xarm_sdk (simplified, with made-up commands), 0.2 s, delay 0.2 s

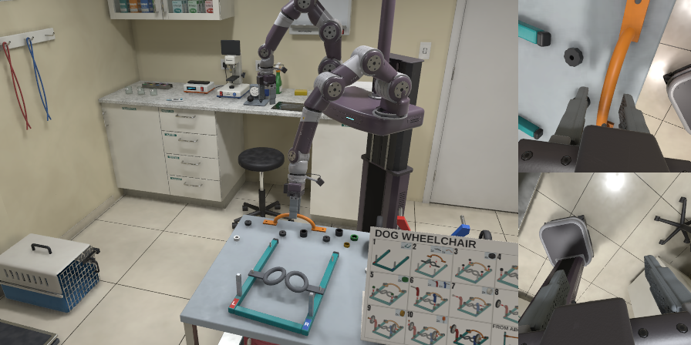R 279 -388 334, 0 0 -100, 0 -100 0, 94. L 480 174 56, 23 25 -94, -66 -67 -34, 40. Base. Camera 1218 1304 898, -42 -79 -44, -88 47 -2
right.set_servo_cartesian([279.1, -387.5, 334.1, -180.0, 0.1, 0.0])
right.set_gripper_position(850)
left.set_servo_cartesian([480.2, 174.2, 55.7, -160.1, 0.6, -44.4])
left.set_gripper_position(364)
base.move(0.0, 0.0, 0.0)

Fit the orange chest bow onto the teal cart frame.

left.set_servo_cartesian([480.9, 174.1, 50.6, -160.0, 0.4, -44.4])
base.move(0.1, 0.0, 0.0)
